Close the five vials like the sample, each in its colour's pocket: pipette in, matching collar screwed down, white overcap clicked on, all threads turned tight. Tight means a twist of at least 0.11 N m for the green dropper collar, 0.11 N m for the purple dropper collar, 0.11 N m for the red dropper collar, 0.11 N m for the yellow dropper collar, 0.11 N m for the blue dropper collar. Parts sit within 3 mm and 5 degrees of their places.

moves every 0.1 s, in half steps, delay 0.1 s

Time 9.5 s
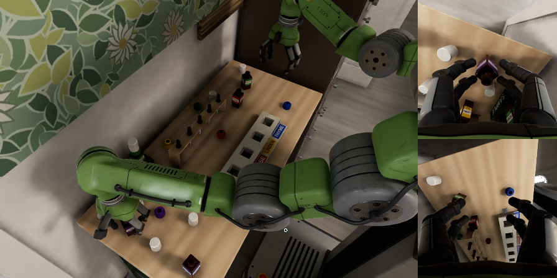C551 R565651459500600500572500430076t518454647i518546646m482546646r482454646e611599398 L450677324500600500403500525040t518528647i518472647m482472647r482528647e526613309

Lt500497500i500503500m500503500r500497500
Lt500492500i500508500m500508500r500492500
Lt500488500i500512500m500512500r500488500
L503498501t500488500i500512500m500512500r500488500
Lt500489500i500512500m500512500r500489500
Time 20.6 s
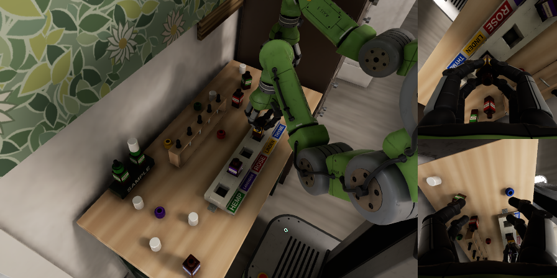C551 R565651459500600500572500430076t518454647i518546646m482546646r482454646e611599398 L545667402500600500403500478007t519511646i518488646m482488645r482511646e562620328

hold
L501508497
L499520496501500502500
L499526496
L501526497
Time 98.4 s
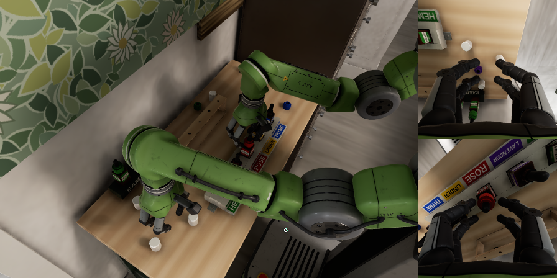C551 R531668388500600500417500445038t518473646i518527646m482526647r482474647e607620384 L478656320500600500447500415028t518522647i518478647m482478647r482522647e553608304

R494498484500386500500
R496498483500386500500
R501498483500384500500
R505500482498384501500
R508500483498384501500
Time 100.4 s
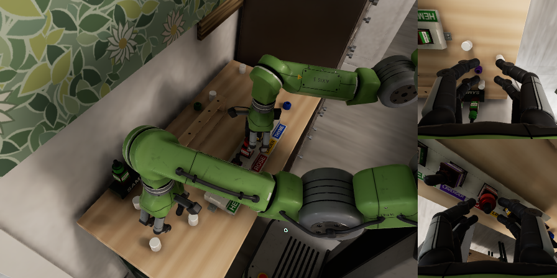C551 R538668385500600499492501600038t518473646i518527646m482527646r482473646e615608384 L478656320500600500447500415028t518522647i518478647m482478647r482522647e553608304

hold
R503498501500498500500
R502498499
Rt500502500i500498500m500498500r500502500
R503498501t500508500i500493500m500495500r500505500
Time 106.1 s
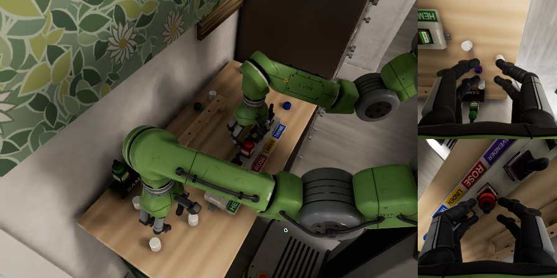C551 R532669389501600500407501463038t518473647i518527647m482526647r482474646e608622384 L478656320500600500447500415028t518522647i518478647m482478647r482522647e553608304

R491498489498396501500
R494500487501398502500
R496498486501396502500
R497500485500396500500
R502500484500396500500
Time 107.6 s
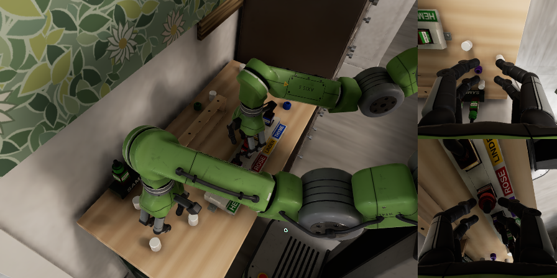C551 R530669382500600500555500416035t518475647i518526647m482526647r482474646e607616383 L478656320500600500447500415028t518522647i518478647m482478647r482522647e553608304

Rt500503499i500496499m500496499r500504499
Rt500511495i500484493m500485494r500515494
R503500501500504500500t500521489i500470484m500474486r500526486
R502500503500524500500t500527486i500463479m500467481r500533482
R500498507500550500500m500477486r500523487
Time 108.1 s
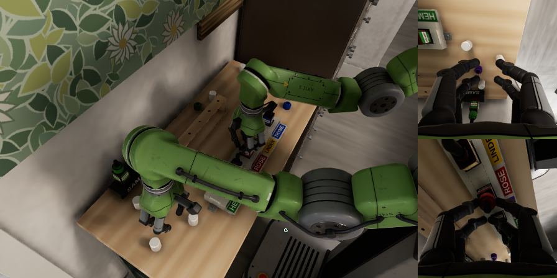C551 R530669382500600500552500415022t518481646i518519646m482505640r482494640e607617383 L478656320500600500447500415028t518522647i518478647m482478647r482522647e553608304

R498498511500580500500t500528487i500462479m500478488r500521489
R498500516500604500500
R502500518500614500500r500521488
R507498517500616500500
R510498515500614500500
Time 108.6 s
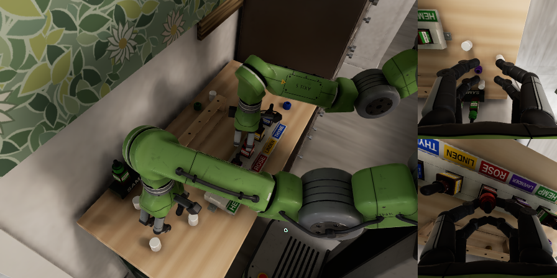C551 R530669386500600500471500404021t518482646i518519646m482505641r482495641e606618384 L478656320500600500447500415028t518522647i518478647m482478647r482522647e553608304

R512498514500614500500
R517500511500616500500
R519500507500616500500
R519498504500616500500
R518498502500612500500
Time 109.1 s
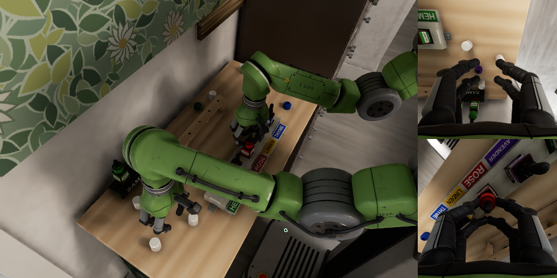C551 R533669389500600500402500479021t518482646i518519646m482505641r482495641e609621384 L479656320500600500447500415028t518522647i518478647m482478647r482522647e553608304

R514500500502590499500
R512498499500564500500
R506498498500534500500
R504498499500512500500
hold
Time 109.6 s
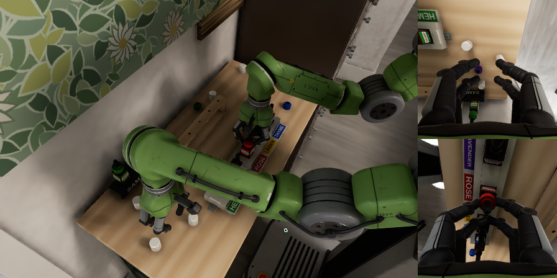C551 R536669389500600500407500538021t517482646i518519646m482505641r482495641e611623384 L478656320500600500447500415028t518522647i518478647m482478647r482522647e553608304

hold
R502500499t502521491i499470486m500483491r500517491
Rt501507497i500489496m500494497r500506497
Rt500499500i500501500m500501500r500499500
Rt500499500i500501500r500499500
Rt500498500i500501500m500501500r500499500
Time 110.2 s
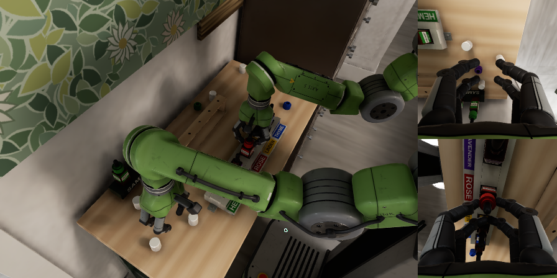C551 R536669389500600500407500538025t516480646i518521646m482506642r482493641e611623384 L479656320500600500447500415028t518522647i518478647m482478647r482522647e553608304

R503494501t500498500i500501500m500502500r500498500
R501472502t500495500i500505500m500508501r500492501
R499448510500494500500t501491500i500510500m500517503r500484503
R493428533500474500500t502494500i500508500m500517504r500483504
R489422563500452500500i500504500m500514503r500486503
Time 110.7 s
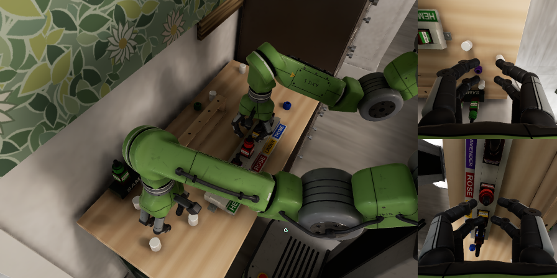C551 R536662390500600500406500535039t517473646i518528646m482517644r482483643e610621384 L478656320500600500447500415028t518522647i518478647m482478647r482522647e553608304

R489440592500426500500t501499500i500499500m500508502r500492502
R494468610500404500500m500505501
R508496613502392499500i500499500r500498501
R523514607503390501500
R542526595501390502500r500499500
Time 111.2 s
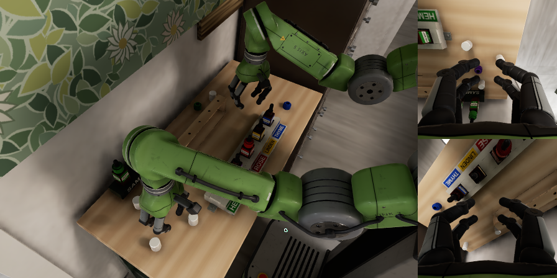C551 R534652416500600499409500458042t518471646i518529646m482528646r482472646e604612390 L478656320500600500447500415028t518522647i518478647m482478647r482522647e553608304

R558528584500390500500r500499500
R578530573503388501500
R593532560503390501500
R606534547503394501500
R611540537502400499500
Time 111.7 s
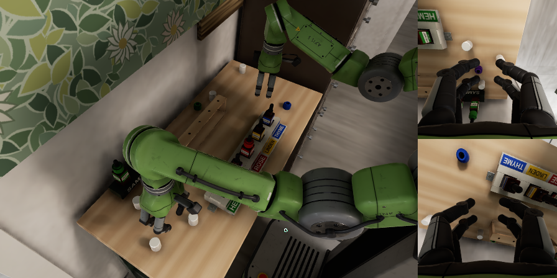C551 R553660436500600500487500401042t518471646i518529646m482529646r482471646e612611391 L479656320500600500447500415028t518522647i518478647m482478647r482522647e553608304

R603556525502416499500
R588572516500434500500
R557572506500458500500
R527562501502480499500
R510536501
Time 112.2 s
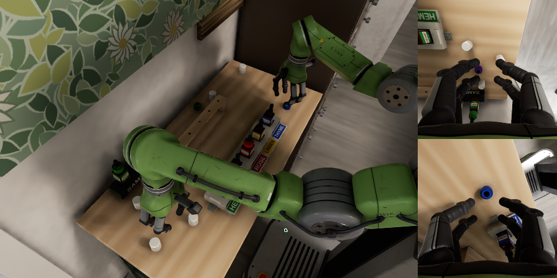C551 R575676442500600499545499411042t518471646i518529646m482529646r482471646e623613383 L479656320500600500447500415028t518522647i518478647m482478647r482522647e553608304

R504514499503498501500
hold
hold
hold
hold
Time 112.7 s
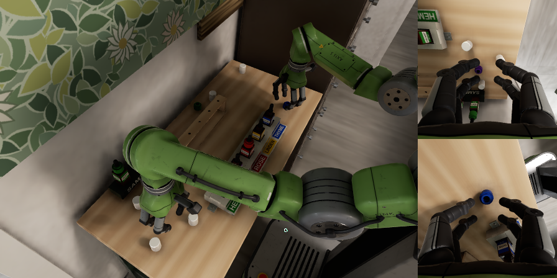C551 R575679442500600500547500412042t518471646i518529646m482529646r482471646e624614382 L479656320500600500447500415028t518522647i518478647m482478647r482522647e553608304

R499514498
R497528499
R499534498
R500530500
R502518499
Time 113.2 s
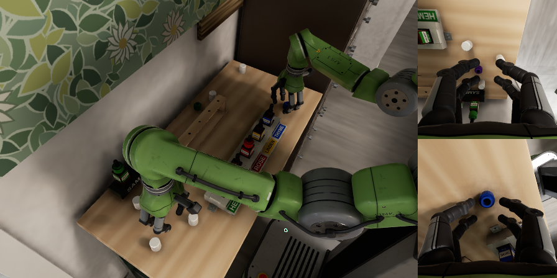C551 R575685442500600500547500412042t518471646i518529646m482529646r482471646e624616382 L478656320500600500447500415028t518522647i518478647m482478647r482522647e553608304

R502506499
hold
hold
Rt500505500i500495500m500495500r500505500
Rt500511500i500489500m500489500r500511500
Rt500503499i500496499m500496499r500504499
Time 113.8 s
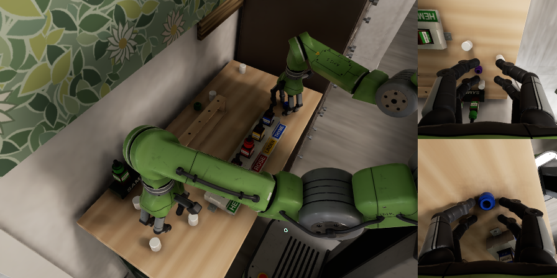C551 R575686442500600500547500412038t518473646i518527646m482527646r482473646e624616382 L479656320500600500447500415028t518522647i518478647m482478647r482522647e553608304

Rt500508498i500488497m500488497r500512497
Rt500503500i500498500m500498500r500502500
Rt500502500i500497500m500497500r500503500
Rt500507498i500489497m500491498r500508498
Rt500513495i500479492m500482493r500517493
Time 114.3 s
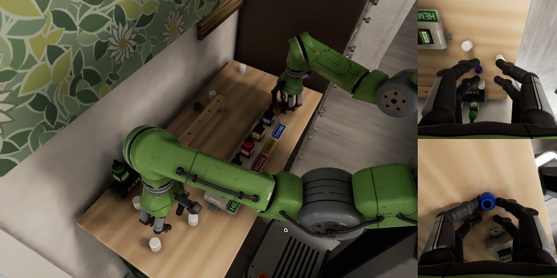C551 R575686442500600500547500412026t518479646i518521646m482518646r482482646e624616382 L479656320500600500447500415028t518522647i518478647m482478647r482522647e553608304

R498488501500498500500t500514494i500479491m500482492r500518492
R489466505500492500500t500516494i500478491m500486494r500514494
R463448510500478500500m500492497r500509497
R430440521500456500500
R404438526500432500500i500479492r500508497
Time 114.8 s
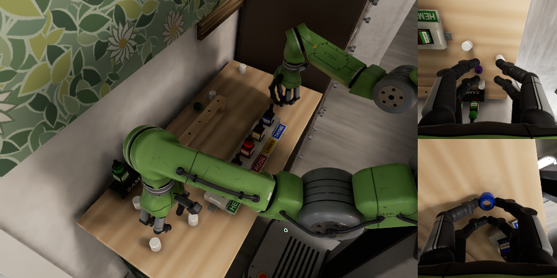C551 R569679443500600500557500418022t518480646i518519645m482506641r482494641e622615384 L479656320500600500447500415028t518522647i518478647m482478647r482522647e553608304

R393442523500414500500t500515495i500480492m500493497r500506497
R401448513498404501500t500514496i500481493m500494498r500505498
R420452498498398501500t500513496i500482493m500495498r500504498
R447456478500392500500t500512496i500483494m500496498r500503499
R473460460501390502500t500511496i500485495m500498499r500501499
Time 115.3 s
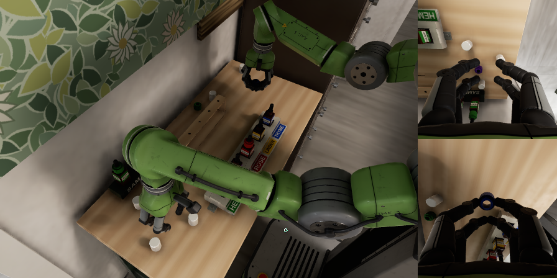C551 R544665447501600500599499488023t518480646i518519645m482506642r482494642e605608398 L478656320500600500447500415028t518522647i518478647m482478647r482522647e553608304

R505464439498392501500t500509497i500488496m500501500r500499500
R533468423498392501500t500508497i500489497m500502501r500498501
R554474416498398501500i500490497m500502501r500498501
R569478413500410500500t500507498m500502501
R568486421500428500500
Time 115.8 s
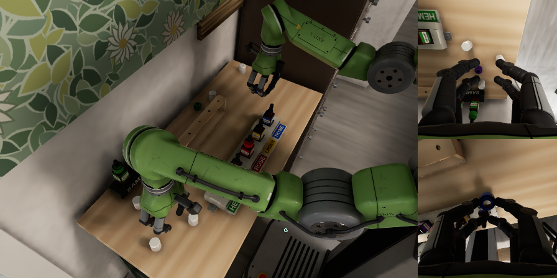C551 R549656428500600501566500575023t518480646i518520646m482508643r482491643e613603389 L479656320500600500447500415028t518522647i518478647m482478647r482522647e553608304

R555496439497448499500
R538504463497470499500
R519504485499488498500i500490497m500501500r500499501
R507504496
Re498506501
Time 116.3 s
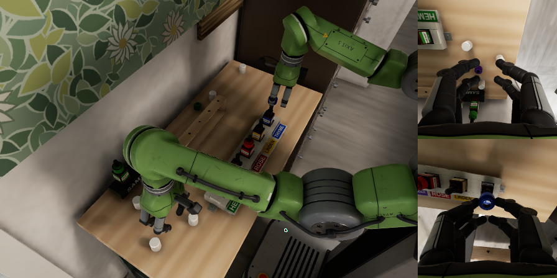C551 R560655417500600500537500593024t518480647i518520646m482509643r482491643e628600381 L479656320500600500447500415028t518522647i518478647m482478647r482522647e553608304

Rt500506498i500491497r500499500
hold
hold
R502514499
R500528500t500507498i500489497m500499500r500501500
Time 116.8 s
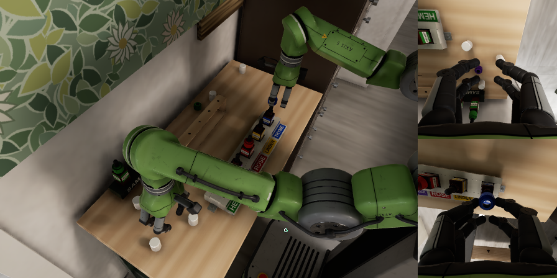C551 R560656417500600500538500593024t518480647i518520646m482510643r482490644e627601381 L479656320500600500447500415028t518522647i518478647m482478647r482522647e553609304

R500536500
R502538499t500508498
R502538499500500500500
R502532499t500507497i500490497m500501500
R502518499500504500500t500506498i500492498m500502501r500498501
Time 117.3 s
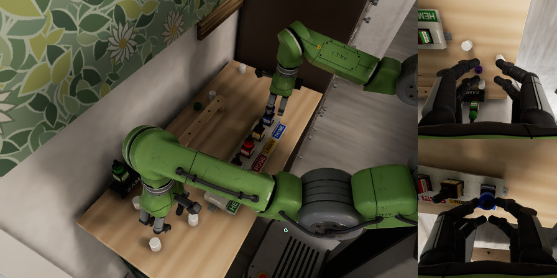C551 R559666417501600500538500593023t518480647i518520646m482509643r482490644e627604381 L478656320500600500447500415028t518522647i518478647m482478647r482522647e552609304

R503506498500510500500t500505498i500493498m500504501r500497501
R501502494500532500500m500503501
R497502492500558500500t500506498i500491497m500501500r500499500
R493502490500586500500t500507498i500489497m500497499r500502499
R489504491500606500500t500508497i500487496m500495498r500505498
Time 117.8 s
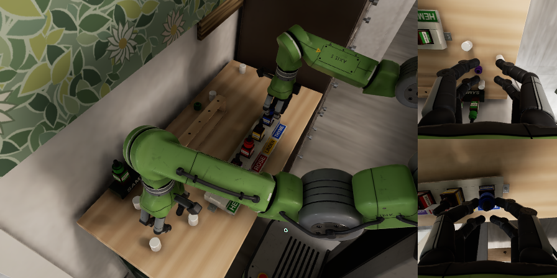C551 R559667416500600500564500577024t518480646i518520646m482512644r482488644e627606381 L479656320500600500447500415028t518522647i518478647m482478647r482522647e553609304

R487502492500616500500t500509497m500495498
R486502493500618500500
R483502497500618500500m500499500
R483502504500618500500t501508497i500488496r500499500
R486502507498618501500
